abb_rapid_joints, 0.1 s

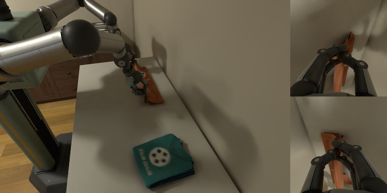R joints 111 20 -121 105 -59 -11 -11, 598 -82 87, 41 2 -91, -91 -6 -41, 0, tips 0 -6 144, 23 -8 141, 0 12 148, -23 -6 142. L joints 113 52 -123 114 -59 -15 -29, 580 282 87, 41 1 -91, 91 5 41, 0, tips 0 8 143, 23 12 140, 0 -8 148, -23 3 143. Torso joints 635. Base. Camera 484 -807 666, 13 76 -64, 98 -18 -1
T_ROB_R: MoveAbsJ [110.9,20.3,-120.8,105.1,-58.5,-10.9,-10.9], vmax, fine, tool0;
T_ROB_R: g_MoveTo 0.0;
T_ROB_R: Set_thumb [0.0,-5.8,144.1];
T_ROB_R: Set_index [23.0,-8.5,140.6];
T_ROB_R: Set_middle [0.0,11.6,147.9];
T_ROB_R: Set_ring [-23.0,-6.3,142.2];
T_ROB_L: MoveAbsJ [112.5,52.0,-122.9,113.9,-59.2,-14.6,-29.0], vmax, fine, tool0;
T_ROB_L: g_MoveTo 0.0;
T_ROB_L: Set_thumb [0.0,8.2,143.1];
T_ROB_L: Set_index [23.0,11.6,140.4];
T_ROB_L: Set_middle [0.0,-8.1,147.5];
T_ROB_L: Set_ring [-23.0,3.4,143.3];
Set_torso [635.3];
Set_base [0.0,0.0,0.0];

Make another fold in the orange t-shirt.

T_ROB_R: MoveAbsJ [110.2,20.6,-121.0,106.9,-58.5,-12.5,-9.6], vmax, fine, tool0;
T_ROB_R: Set_thumb [0.0,17.4,128.5];
T_ROB_R: Set_index [23.0,-9.3,139.8];
T_ROB_R: Set_middle [0.0,-9.9,139.0];
T_ROB_R: Set_ring [-23.0,-10.3,140.0];
T_ROB_L: MoveAbsJ [111.6,52.8,-123.3,115.4,-58.7,-16.2,-28.5], vmax, fine, tool0;
T_ROB_L: Set_thumb [0.0,-13.2,130.0];
T_ROB_L: Set_index [23.0,12.6,139.0];
T_ROB_L: Set_middle [0.0,10.0,139.4];
T_ROB_L: Set_ring [-23.0,10.6,139.6];
Set_base [-0.1,0.3,0.0];
